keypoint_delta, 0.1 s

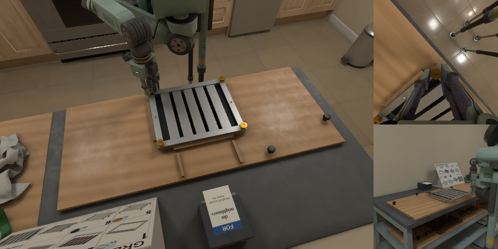R -152 607 567, 0 100 0, 48 0 88, 23. Base. Camera 1556, -1 84 55, 100 1 0

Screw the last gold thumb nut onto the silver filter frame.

R499500500508500507494500496 B500500500
